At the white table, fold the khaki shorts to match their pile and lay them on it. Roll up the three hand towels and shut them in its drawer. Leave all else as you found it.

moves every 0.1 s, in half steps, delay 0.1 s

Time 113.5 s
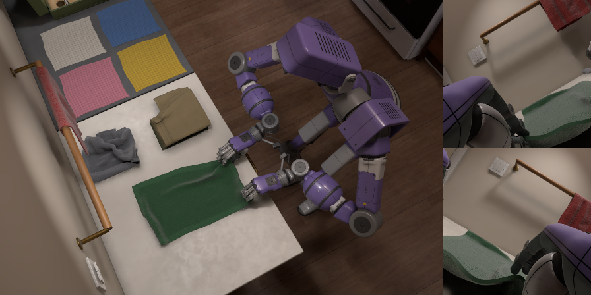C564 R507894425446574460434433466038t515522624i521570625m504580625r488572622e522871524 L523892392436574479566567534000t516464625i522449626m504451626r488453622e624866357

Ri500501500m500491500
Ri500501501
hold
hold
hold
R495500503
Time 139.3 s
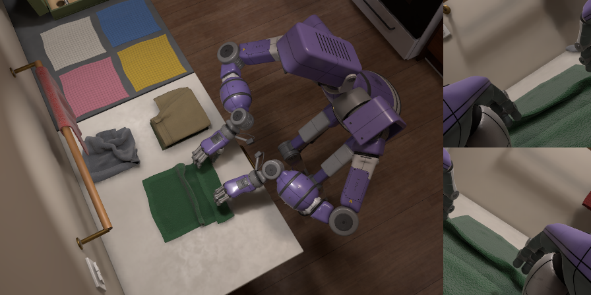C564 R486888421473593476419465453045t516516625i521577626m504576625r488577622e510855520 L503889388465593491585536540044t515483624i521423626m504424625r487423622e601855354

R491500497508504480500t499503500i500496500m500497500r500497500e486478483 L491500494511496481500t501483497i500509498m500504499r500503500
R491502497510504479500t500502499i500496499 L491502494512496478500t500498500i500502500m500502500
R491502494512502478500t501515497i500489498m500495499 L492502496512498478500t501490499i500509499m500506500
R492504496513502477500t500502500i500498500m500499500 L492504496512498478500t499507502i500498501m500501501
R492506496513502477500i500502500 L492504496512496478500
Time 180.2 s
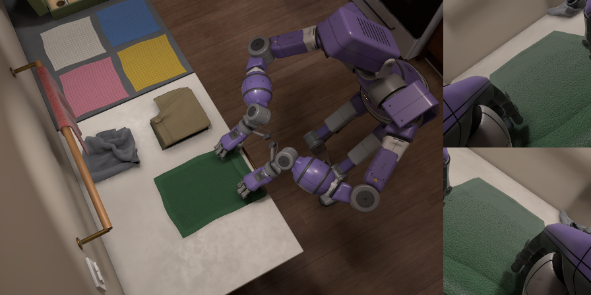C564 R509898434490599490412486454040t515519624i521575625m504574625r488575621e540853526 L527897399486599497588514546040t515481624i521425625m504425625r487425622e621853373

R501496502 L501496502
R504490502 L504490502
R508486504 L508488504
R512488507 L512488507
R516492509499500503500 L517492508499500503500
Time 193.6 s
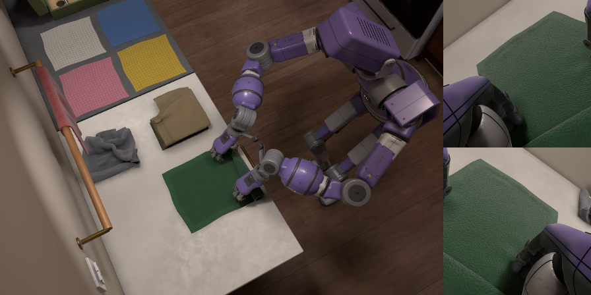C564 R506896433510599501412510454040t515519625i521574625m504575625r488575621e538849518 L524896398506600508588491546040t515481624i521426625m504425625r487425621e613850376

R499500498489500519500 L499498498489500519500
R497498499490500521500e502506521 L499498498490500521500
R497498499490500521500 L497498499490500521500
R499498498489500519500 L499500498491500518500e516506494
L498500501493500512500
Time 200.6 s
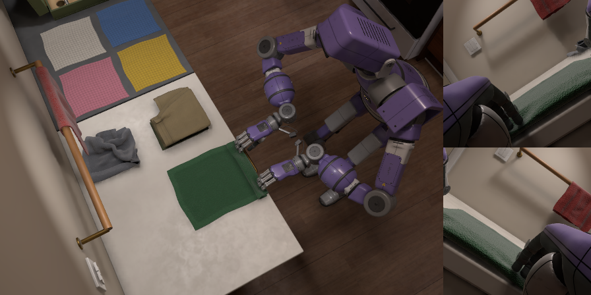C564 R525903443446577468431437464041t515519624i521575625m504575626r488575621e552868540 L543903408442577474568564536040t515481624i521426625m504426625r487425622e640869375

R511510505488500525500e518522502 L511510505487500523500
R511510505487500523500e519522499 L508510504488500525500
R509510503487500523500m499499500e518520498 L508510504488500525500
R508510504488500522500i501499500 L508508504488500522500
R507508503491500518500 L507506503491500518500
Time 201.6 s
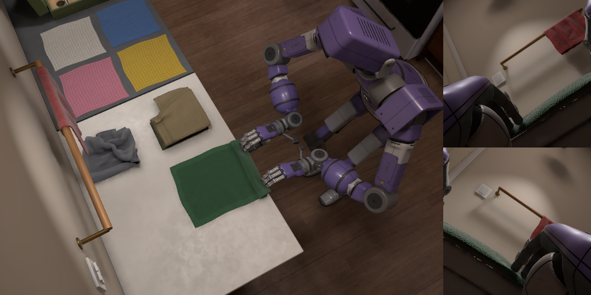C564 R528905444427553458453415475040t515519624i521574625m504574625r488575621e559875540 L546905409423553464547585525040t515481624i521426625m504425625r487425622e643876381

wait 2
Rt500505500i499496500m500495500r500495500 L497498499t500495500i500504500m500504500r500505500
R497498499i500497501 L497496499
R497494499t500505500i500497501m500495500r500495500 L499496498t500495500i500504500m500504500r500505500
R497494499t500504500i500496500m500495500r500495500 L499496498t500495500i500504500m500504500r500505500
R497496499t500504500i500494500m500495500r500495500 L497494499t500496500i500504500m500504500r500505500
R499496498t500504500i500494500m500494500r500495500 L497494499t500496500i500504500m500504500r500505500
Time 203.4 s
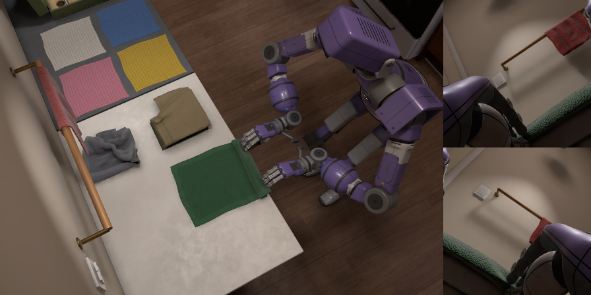C564 R526901443427553458453415475002t515537625i522554626m504553627r488553622e557874540 L545901409423553464547585525000t515460625i521445625m504446625r487449622e643874379

R498496501t499507499m500493498r500495500 L500496500t500494500i500505500m500505500
R497496499t500506498i499496498m500497498r500496500 L498496501i500505500m500505500
Rt500514495i498492497m501495497 Lt500495499i500507499m500505500
Rt501521493i498488496m501493497 Lt501490497i499508498m501504499
Rt502522492i498487496m501493497 Lt502483494i499511496m501505497
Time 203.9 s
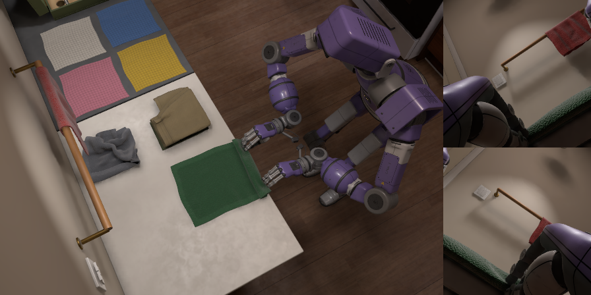C564 R526901443427553458453415475000t515537625i521552626m504551626r488548622e557874540 L544901409423553464547585525000t514458626i522449626m503451626r487453622e643874379

Rt502522492 Lt502477492i498513495m501506497
Ri499487495 Lm500506497
R500500500501500497500t502522492m500493496 L500500500501500497500
R499498498503500493500 L499498498503500493500t503479492i499513495
R497496499507500488500m500493497 L498494497507500488500
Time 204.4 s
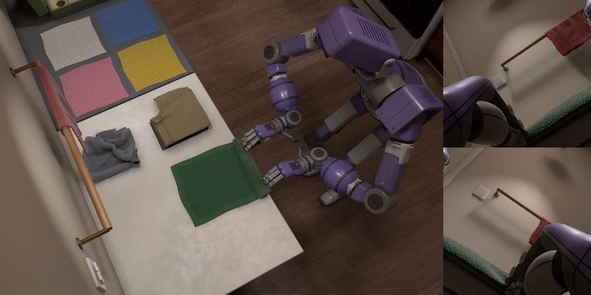C564 R526901443427554458452416475000t515540625i523551626m504548625r488547622e557874541 L544901409424554464548584525000t513456625i520449626m503452626r487453622e643874379

R494494499510500483500e485482503 L496492498509500482500
R493492497512500478500 L494490499512500478500t504479492
R495490496512500475500t503515494 L493490497513500477500e489478483
R495490496514500474500 L494490494513500477500
R492490496515500476500 L493490497514500474500
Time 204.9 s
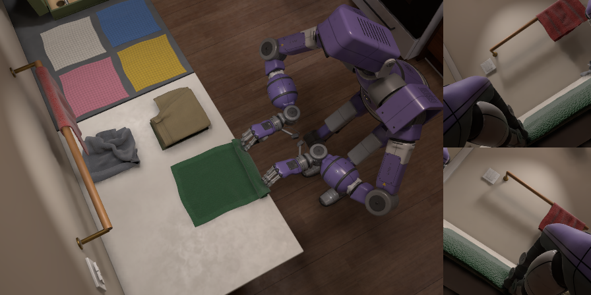C564 R525899443439571464437429468000t514546623i523548625m503547625r488547622e553869541 L543899408436570470562571533000t513455625i520449626m503452626r487453622e641869375

R492490496512500475500 L493492497514500474500
R492490496512500475500 L492492496514500474500
R492492496514500474500e477474491 L491492494514500474500
R491492497514500474500e477472487 L492492496514500474500
R491494497514500474500e479474487 L491492497512500475500
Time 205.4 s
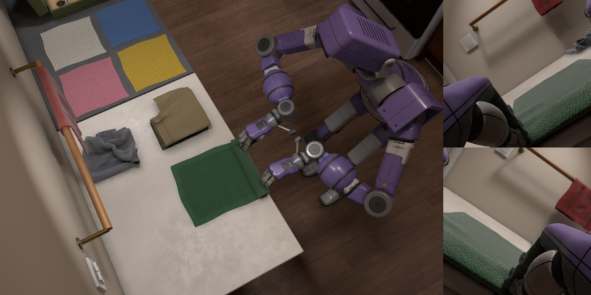C564 R524898442458587474423450460000t514546623i523548625m503547625r488547622e548863539 L542898407455587480577550540000t513455625i520449626m503452626r487453622e636864373

R489494495514500474500 L489492495512500475500
R489494495514500474500 L489494495514500474500
R488492493514500474500 L488494493514500474500e473472492
R488494493514500474500 L488494493514500474500
R488494493515500476500 L488494493514500474500t502501499i501501499m501498499r500496500
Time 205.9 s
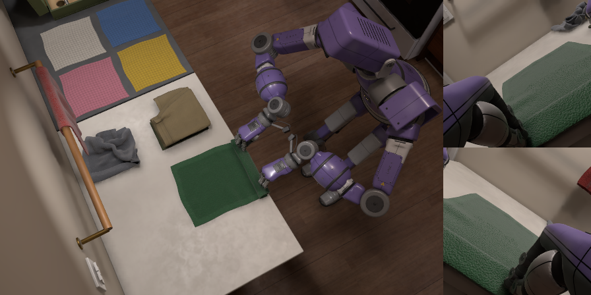C564 R522896441480597486414475455000t514546623i523548625m503547625r488547622e543857534 L540896406476597491586525545000t513455625i520449626m503452626r487453622e629857371

R488494493513500477500 L488494493514500474500t501502499i502500500m501497500
R488496493512500475500t501497501i498502500m501503500r500504500 L488496493515500476500t501502499
R488496493514500474500 L487496494513500477500t501499499m500499500
R486496493514500474500t502502500i498496499m501498500r500499500e485476471 L487498494512500475500t501497499i500499500
R486498493512500475500t502509497i498491497m500495499 L486498493514500474500t501496499i500499500m500501500
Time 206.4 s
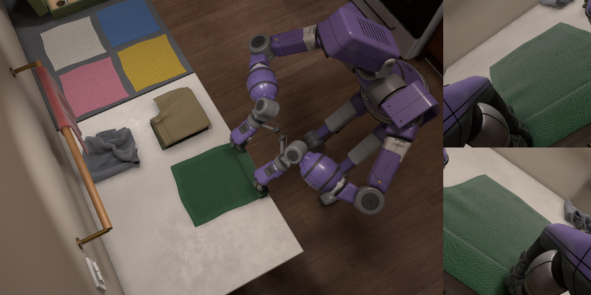C564 R520895440504600498411502454000t514545624i522552626m504549625r488550622e540852527 L538895405500600504589498546000t514460625i522450625m504449625r487449622e622853372

R487500494512500475500t503515494i498487495m500493497 L487500492514500474500i500499500m500501500
R487500492514500474500t503516494i498486495 L487500492514500474500
R486502493515500476500t503515494m501494497 L486502493512500475500t501497499
R486502493515500476500 L484502491513500477500e465482516
R484504491512500475500 L484502491513500477500t502487497i500504499m500505499r500504500e463480517
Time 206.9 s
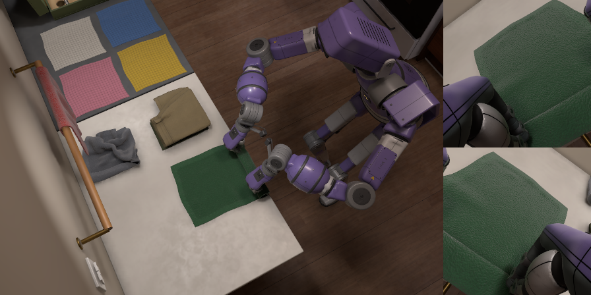C564 R517895438527596511415529456000t513546624i520550625m503548626r488547622e538848518 L535895404524596516585471544000t513460625i521451625m504450625r487449622e612849376

R484504491512500475500 L486504493512500475500t503480495i499508497m501507498
R486506493512500475500 L486506493514500474500t503476492i499510496m501508497
R484504491513500477500 L484504491514500474500
R484506491515500476500 L484506491512500475500t503479492i497511495
R484506491513500477500 L486506493512500478500
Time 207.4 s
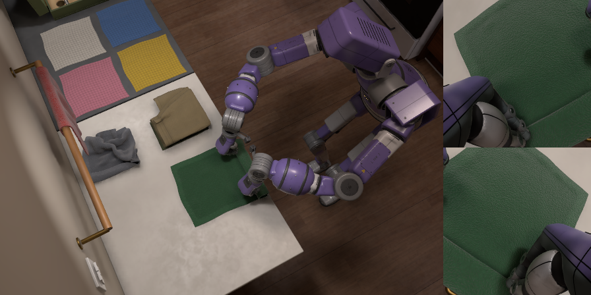C564 R514896437549585522425553461000t513546624i520550625m503548626r488547622e539845503 L532896402546584528575446539000t514455625i524452625m504451626r487453622e601845384

R487506494509500482500 L488506493509500482500
R491504497508500487500 L491506494507500486500i498512495
R493504497506500491500 L492504496505500489500
R496502498504500495500 L496502498501500494500
hold
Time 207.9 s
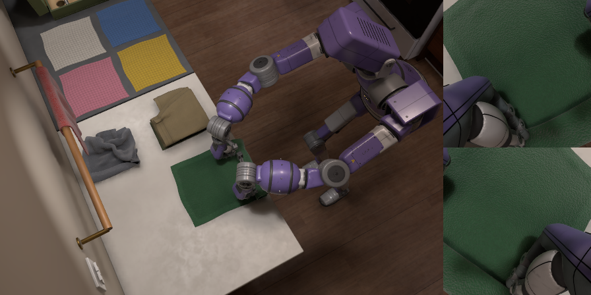C564 R512897435560575528434566465000t513546624i520550625m503548626r488547622e541841492 L530897401557574534566433534000t513454625i522450626m504451627r487453622e593841393

Rt502497501i501500500m501503500r500504500 L500500500500500500500
Rt502497500i501501500m500503500
Rt501497500i501502500m500503500
Rt501499499i501501500
Rt501501499i501501500
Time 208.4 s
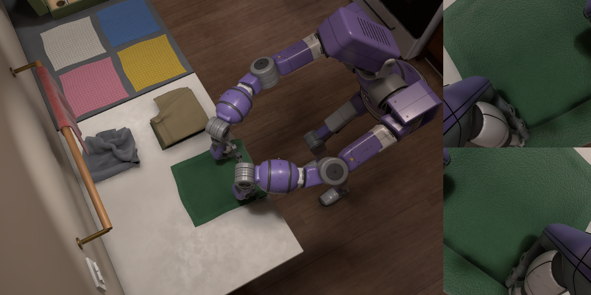C564 R512897435561574528434567466000t513542624i521549625m503551626r488551622e541841492 L530897401558574534566433534000t513454625i522450625m504451627r487453622e593841393

hold
R497502499498500504500t501501500i501504501r500501500 L499502498498500504500t504483494i498510496m501506497r500499500
R491506497491500516500t501492501i502511502m499508501r499509501 L492506496491500516500t503497498i499499499m500496498r499491501
R489506495485500527500t501481501i501522502m499518500r500514500 L490506492485500527500t502516501i500485501m499482499r499482501
R492502496482500531500t501477500i502523501m500522501r500517500 L492502496482500531500t502525500i500478500m499477500r499475500
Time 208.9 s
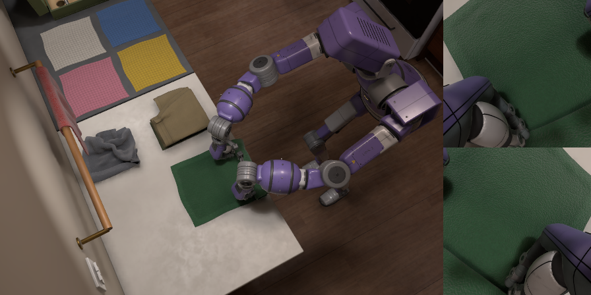C564 R510898435552582524427557462008t513535624i523557628m503559626r487559622e540844498 L528898400549582529573443538000t514456624i522446626m503445625r487444623e597844388

R495496496484500530500i500519499m501516499r501511499e489510558 L496498498485500532500i500483500m501483500r500481500
R496496498484500530500i498512498m501509499r500510499 L496496498485500532500t500515499i499488499m501490499r501489499
R496496498484500530500t501497500i497508498m501505499r500507500 L495496496484500530500m501495499
R496496498484500530500m500502499 L494494499484500530500m500497500e534506472
R496496498483500528500i499500500m500499500r500502500 L494494499486500529500
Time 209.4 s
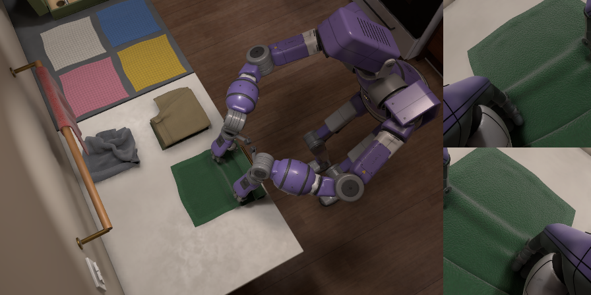C564 R507897433523597509414524455044t514518624i521578625m504576625r488575622e538847512 L525897399520597514586476545040t515480624i521426625m504425625r487425622e608848379

R495496496485500524500t500502500i500502500m500501500 L495494496488500525500
R492496496487500521500t501509499i500497500m500499500r500497500 L492496496490500521500
R491496497489500519500t502515498i500493499m500497499 L492498496490500521500
R491496497490500521500t502517497i500491499m500495499 L492496496490500521500
R492494496490500521500t500494501i500500501m500500501r500502500 L492494496490500521500
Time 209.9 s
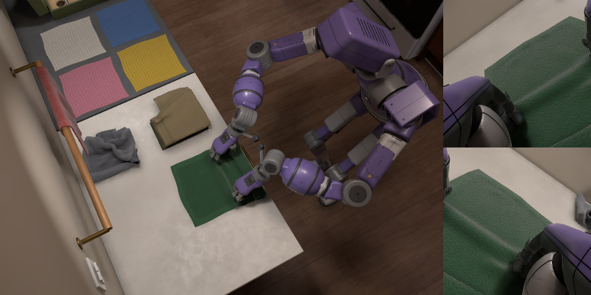C564 R505896432505600499412504453025t516531622i521571624m504573624r488572622e538850519 L523896397502600505589496546040t515481624i521426625m504425625r487425622e614850376

R492494496489500519500t499488502m500502501 L492496496489500519500
R493496497489500519500 L492496496487500521500
R495496496491500518500e502504513 L493496497491500518500
L497498499
hold
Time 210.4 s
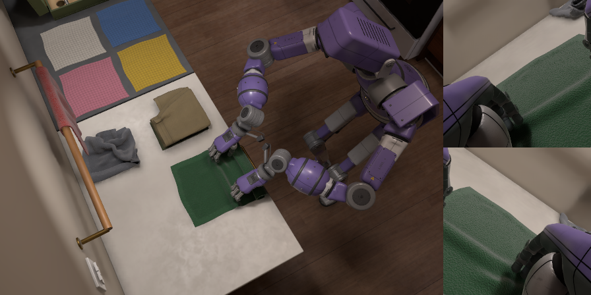C564 R503895431489599490412486454040t515520624i521574626m504574625r488575622e539851522 L521895396486599497588514546040t515481624i521426625m504425625r487425622e617853375

hold
hold
R501496502498500501500 L503494501498500501500
R501490502 L503490501
R504488502499500503500 L503488501499500503500
R504488502499500503500 L503488501499500503500
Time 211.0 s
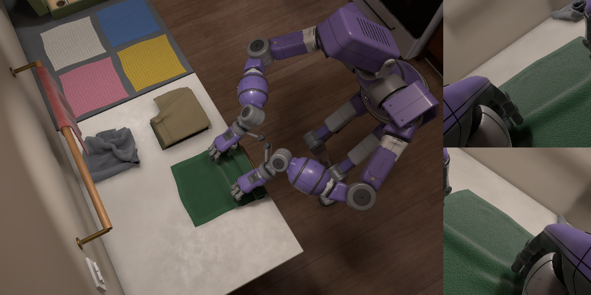C564 R503894431488599490412485454040t515520624i521574626m504574625r488575622e539851523 L521894396485599496588515546040t515481624i521426625m504425625r487425622e617852374

R504488502499500503500 L504488502498500504500
R503488501 L504488502e501488494
R503492501498500501500 Le501492497
R500498500
L500502500
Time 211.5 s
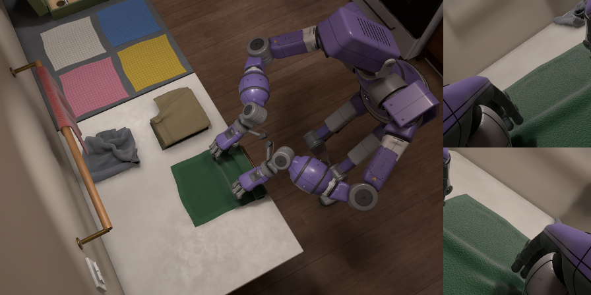C564 R503891431487598489413483454040t515520624i521574626m504574625r488575622e539850524 L522891397483598495587517545040t515481624i521426625m504425625r487425622e618851373

hold
hold
hold
R500498500
hold
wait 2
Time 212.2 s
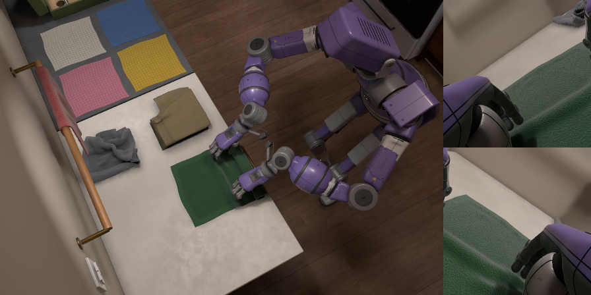C564 R503891431487598489413483454040t515520624i521574626m504574625r488575622e539850524 L521891396483598495587517545040t515481624i521426625m504425625r487425622e618851373

R508500504502500499500 L508500504
R517500508502500496500 L518500509502500496500
R526500514502500496500 L526500514503500493500
R531500518504500495500 L530500516503500493500
R534502518503500493500 L534502518
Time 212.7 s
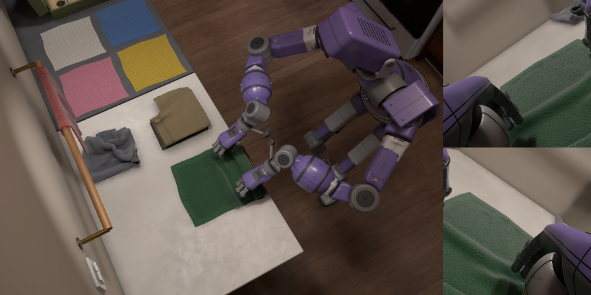C564 R510891434490599491412487454040t515520624i521574626m504574625r488575622e539851526 L528891400487599497588513546040t515481624i521426625m504425625r487425622e620851372

R534502515501500494500 L534502518502500496500
R533504517502500496500 L531502518502500496500
R528504517 L527504515e510498493
R525504512 L525504512
R522506512e501498509 L522504512
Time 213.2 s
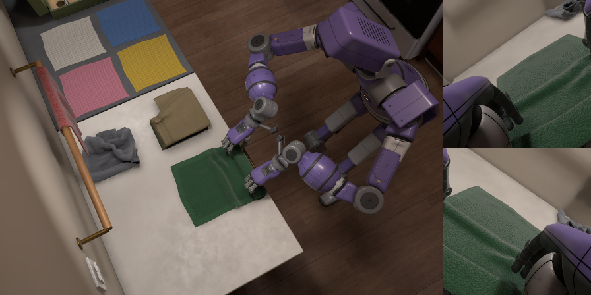C564 R517892438492599492412489454040t515520624i521574626m504574625r488575622e540852530 L535892403488599498588511546040t515481624i521426625m504425625r487425622e624852371

R519508511498500504500 L519508511499500503500
R516510509495500511500 L516510509495500511500
R516516509491500518500 L517516508489500519500
R514518507486500526500 L514518507486500526500
R513522506484500530500 L512524507486500529500
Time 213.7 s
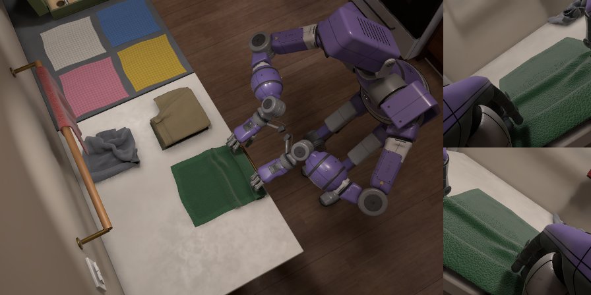C564 R521895440476596484415472455040t515519624i521575626m504575625r488575622e543856534 L539895406473596490585529544040t515481624i521426625m504425625r487425622e629857371

R508526504485500527500 L508526504486500526500
R504528502488500522500 L504528502488500522500
R502526499491500516500e512518507 L501526502491500516500
R502520499493500512500 L501522502493500512500e506512506
R500516500496500508500 L500514500496500508500
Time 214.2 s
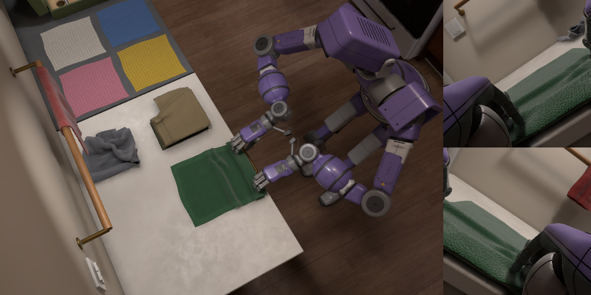C564 R521901440462589476421455459040t515519624i521575626m504575625r488575622e547863537 L540901406458589482579545541040t515481624i521426625m504425625r487425622e635863373

L499506498498500504500
L500504500m500501500
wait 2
Ri501499499
R500502500
R501504502498500504500 L502504499498500504500i499500500
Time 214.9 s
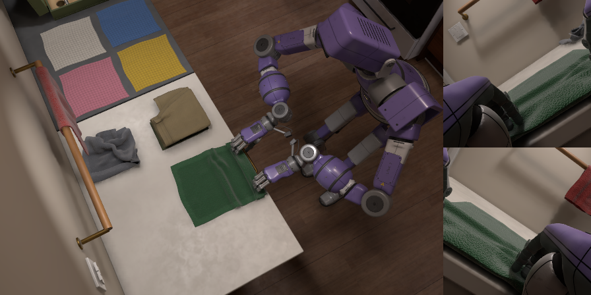C564 R521902441460588475422453459040t515519624i521574625m504575625r488575622e548863538 L539902406457588481578547541040t515481624i521426625m504425625r487425622e635864373

R503504501495500511500 L503504501495500511500
R504506502493500514500 L506506501493500514500
R507508503491500518500m501499500 L507508503491500518500
R508510504488500522500i499500501 L508510504488500522500i500500501m500501500
R508508504487500523500 L509510506488500522500
